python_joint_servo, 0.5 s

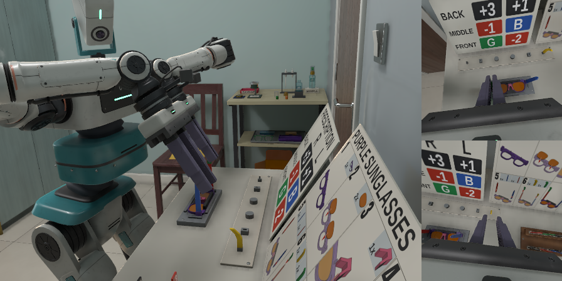R joints 124 62 -112 119 -96 68 49, 509 -252 155, 51 8 -86, 16 -99 0, 27. L joints 105 5 -92 111 -104 97 115, 420 -23 123, 51 8 -86, 17 -99 1, 6. Torso joints 314. Base. Camera 784 -831 438, -39 87 -29, 92 39 -6
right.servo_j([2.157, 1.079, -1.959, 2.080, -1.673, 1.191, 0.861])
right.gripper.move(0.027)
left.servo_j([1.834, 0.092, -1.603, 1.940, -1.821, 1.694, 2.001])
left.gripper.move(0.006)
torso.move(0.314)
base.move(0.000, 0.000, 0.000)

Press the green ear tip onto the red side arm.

right.servo_j([2.158, 1.076, -1.957, 2.073, -1.667, 1.193, 0.856])
left.servo_j([1.823, 0.095, -1.615, 1.934, -1.815, 1.682, 1.990])
left.gripper.move(0.000)
torso.move(0.312)
